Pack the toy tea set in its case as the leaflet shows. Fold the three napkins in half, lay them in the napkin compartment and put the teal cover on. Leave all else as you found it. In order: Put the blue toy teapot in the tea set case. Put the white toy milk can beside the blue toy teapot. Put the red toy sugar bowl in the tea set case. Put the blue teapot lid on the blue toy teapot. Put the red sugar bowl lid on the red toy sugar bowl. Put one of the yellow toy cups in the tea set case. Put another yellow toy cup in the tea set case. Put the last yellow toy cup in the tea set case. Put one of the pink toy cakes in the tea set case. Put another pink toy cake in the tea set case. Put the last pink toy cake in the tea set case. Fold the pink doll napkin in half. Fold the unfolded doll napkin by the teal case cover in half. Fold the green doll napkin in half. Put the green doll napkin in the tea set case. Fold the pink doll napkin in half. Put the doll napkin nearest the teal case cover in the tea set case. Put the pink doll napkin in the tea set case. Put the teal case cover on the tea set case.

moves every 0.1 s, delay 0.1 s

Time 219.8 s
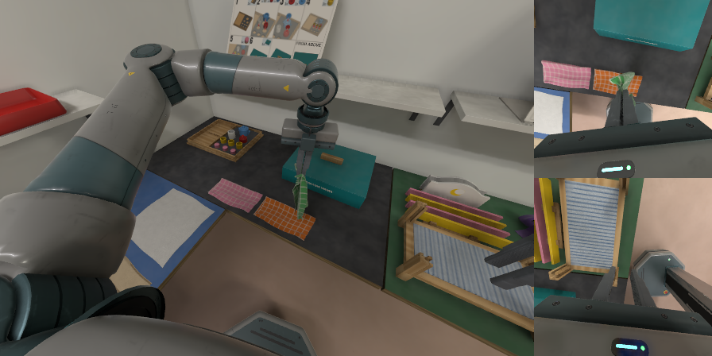C545 R618600279497600501448499414036e662544206 L524596351501600506598501480003e439529359 E518545

L453498529501489501500e457500494
L453498530501488501500
L453498530501488500500
L453499530501488500500
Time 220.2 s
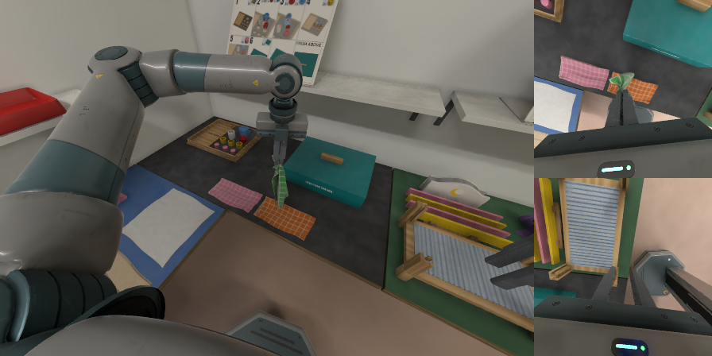C545 R618600279497600501448499414036e662544206 L508596362499600507600501494003e423529357 E518545

L453499529501489500500
L453499529501489501500
L453499529501488501500
L454498530501488501500
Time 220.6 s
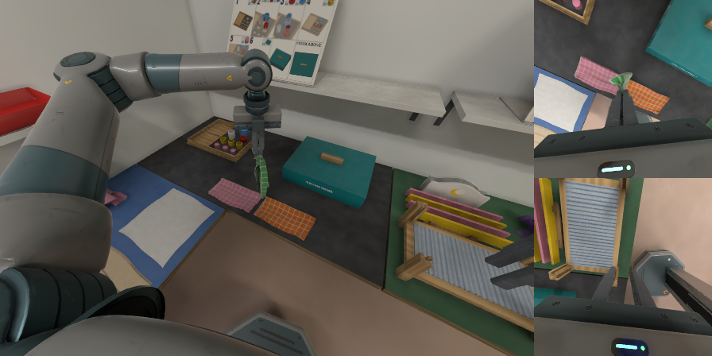C545 R618600279497600501448499414036e663544206 L491596373499600507600501508003e409532353 E518545

L454498530501488500500e471503488
L454498530502489500500e473503488
L453499529502489500500e475503488
L453499529502488501500e478504489
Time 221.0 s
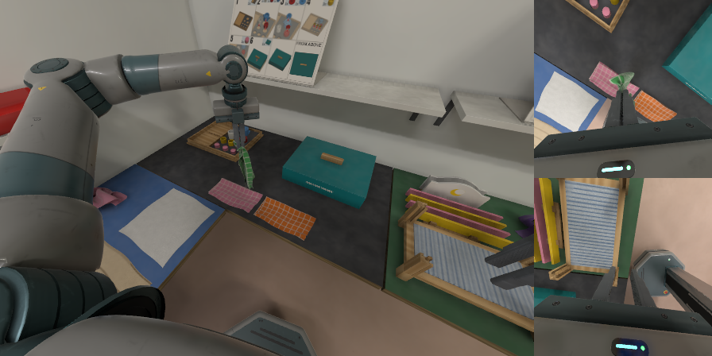C545 R618600279497600501448499414036e663544206 L475596385497600508597501523003e397533349 E518545

L453499529501488500500e481504490
L455498529501489500500
L462498524501491500500
L471498518502493501500
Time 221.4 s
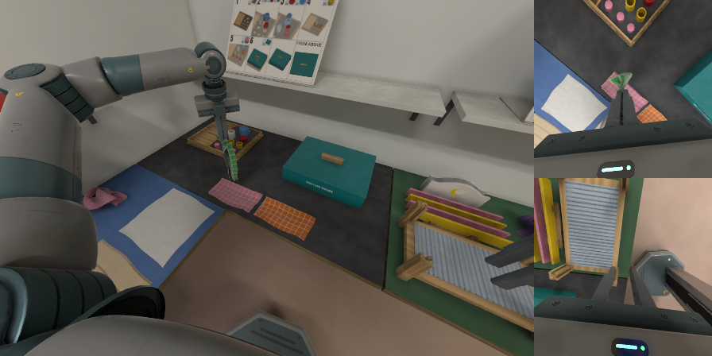C545 R618600279497600501448499414036e663544206 L457595397496600508593500538003e388535344 E518545

L483499510502495501500
hold
L498499500
L499499499500500500500
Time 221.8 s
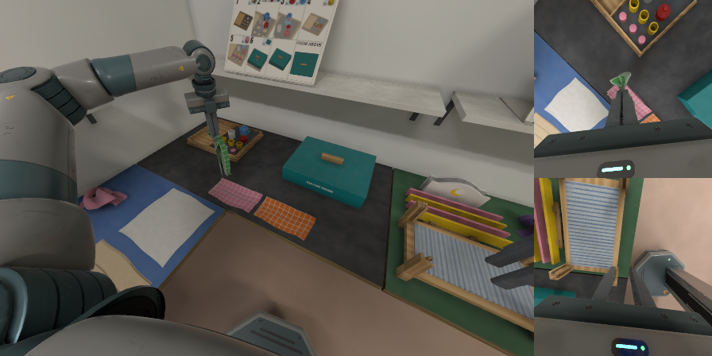C545 R618600279498600501448499414036e663544206 L451595401495599510590500543003e387535343 E518545

hold
hold
hold
hold
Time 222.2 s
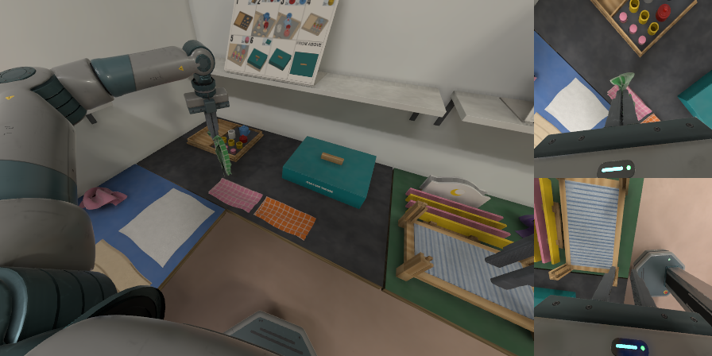C545 R618600279498600501448499414036e663544206 L451595401495599510590501543003e386535343 E518545

hold
hold
hold
hold
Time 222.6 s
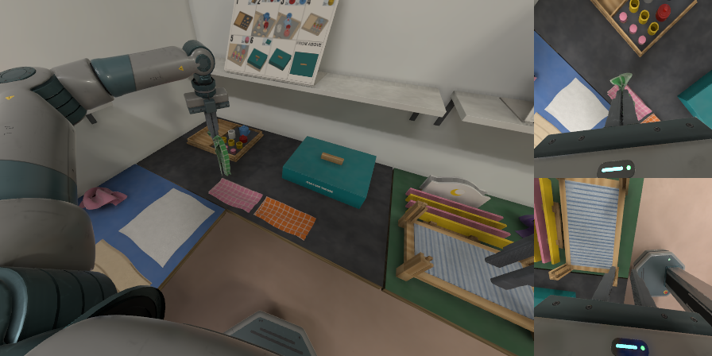C545 R618600279498600501448499414036e663544206 L451595401495599510590501543003e386535343 E518545

hold
L498499498 B501500500
L497499496 B503499499
L495499495 B504499499
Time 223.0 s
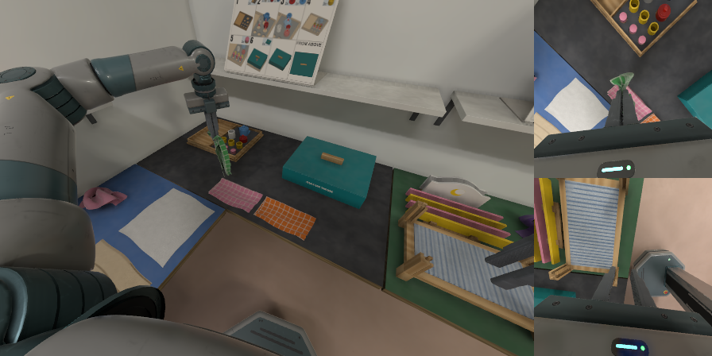C545 R618600279498600501448499414036e663544207 L451595401495599510591501543003e386535344 E518545

L495499494500499500500 B505499499
L493499492 B506499498
L492499490 B508498497
L491499490 B509498497
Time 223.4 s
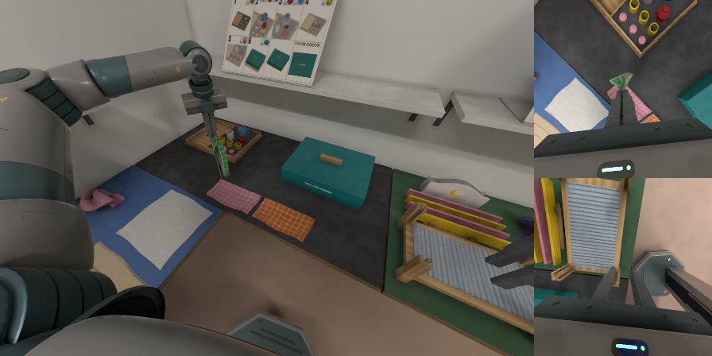C545 R618600279498600501448499414036e663544207 L449595399495599510590500543003e384536342 E518545

L491499489500499500500 B509498498
L489500488 B510498497
L488499486 B511498497
L487499485499499500500 B512497497
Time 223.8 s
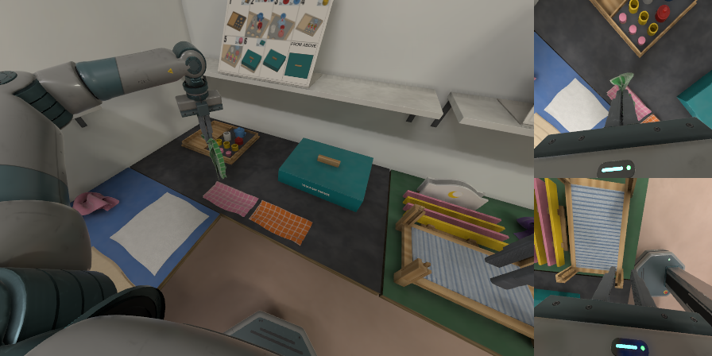C545 R618600279497600501448499414036e663544206 L446595395495599510590500544003e380536339 E518545

L487499484 B512497496
L486499483499499500500 B513497496
L485499482500499500500 B514497496
L484499482 B515497496
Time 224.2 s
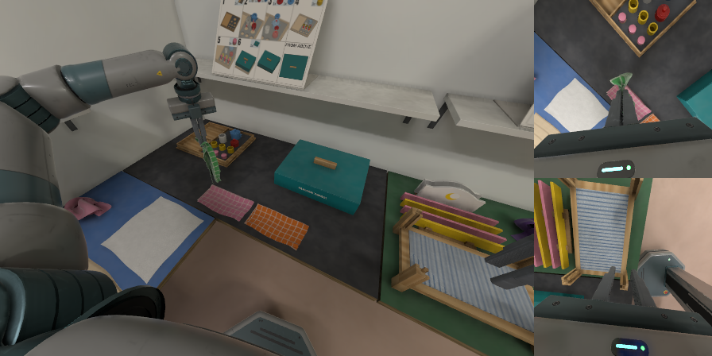C545 R618600279497600501448499414036e663544207 L441595390495599509590501545003e375537336 E518545

L485500481500498500500 B515497495
L484500481e484501485 B516497495
L484499480 B516496495
L483499480499499500500 B516496495
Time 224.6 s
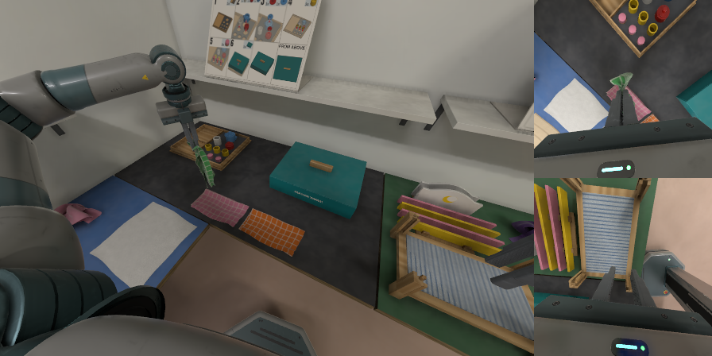C545 R618600279498600501448499414036e663544207 L436595384495599510589500546003e369539330 E518545

L484499478 B517496495
L483499478500498500500 B517497495
L483500479 B517497495
L483499479 B516496495
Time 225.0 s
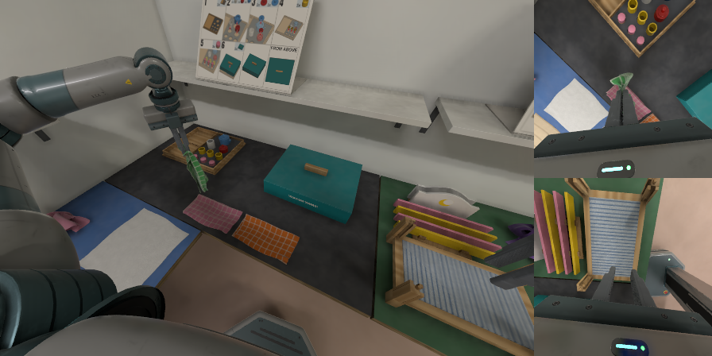C544 R618600279497600501448499414036e663544207 L430595377495599509588500547003e363540324 E518545

L483499478499499500500 B516496496
L484498478 B516496496
L484499479499498500500 B517497495
L484500480 B516497495
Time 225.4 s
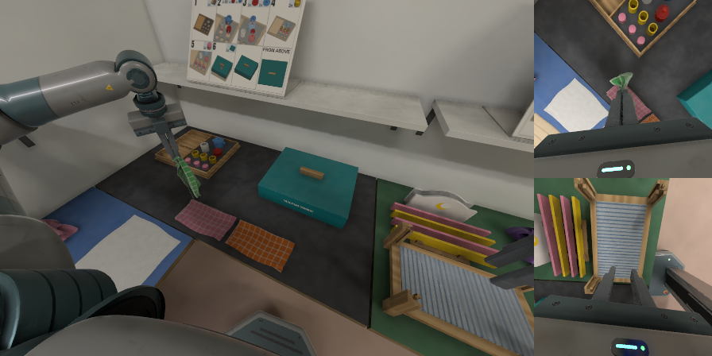C544 R618600280498600501448499414036e663544207 L423595369495599509588500548003e357542317 E518545

L484500481 B516497495
L485499480500499500500 B515496496
L486498481 B514497496
L487499481 B513497496
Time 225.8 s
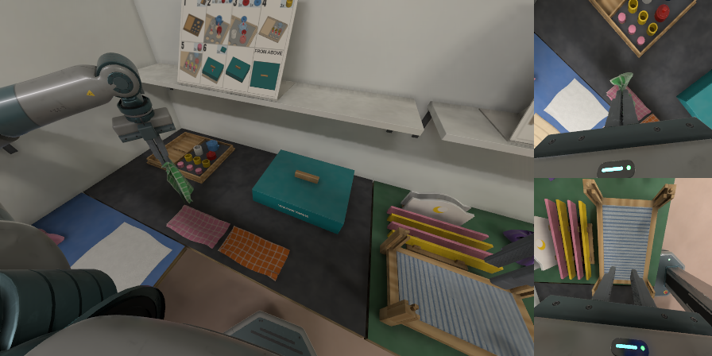C545 R618600280498600501448499414036e663544207 L418595363495599509587500550003e352545310 E518545

L487499482500499500500 B513497496
L488500483 B513497496
L489499485500498500500 B512498496
L490499486 B511498497
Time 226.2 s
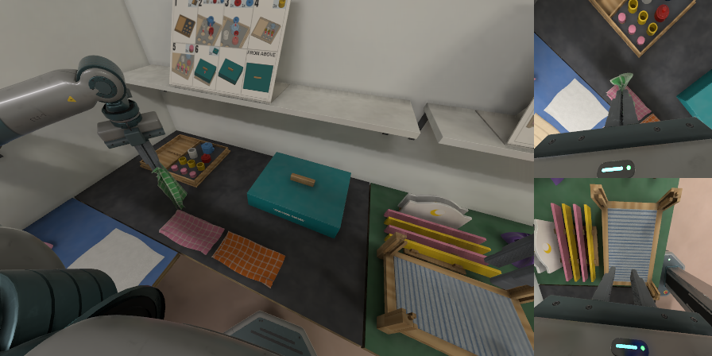C544 R618600280498600501448499414036e663544207 L413595357495599509586500550003e348547304 E518545

L490499486 B510498497
L491499487 B509498498
L493499489 B507498498
R500499499 L494499490500499500500 B506498498
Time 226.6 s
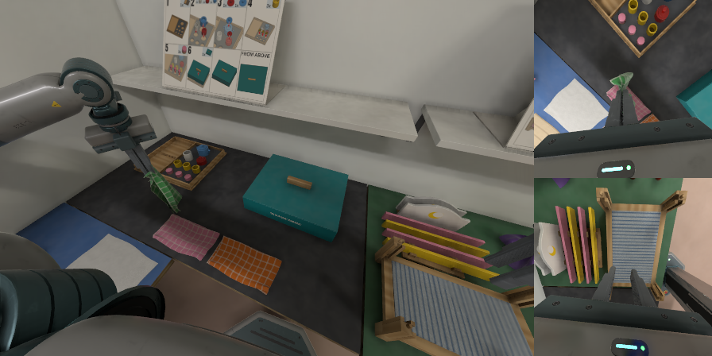C544 R618600280498600501448499414036e663544207 L410595352494599509586500551003e346549299 E518545

L495499491 B506499498
L495499493 B505499499
L496500495 B503499499
L497500496 B502499499
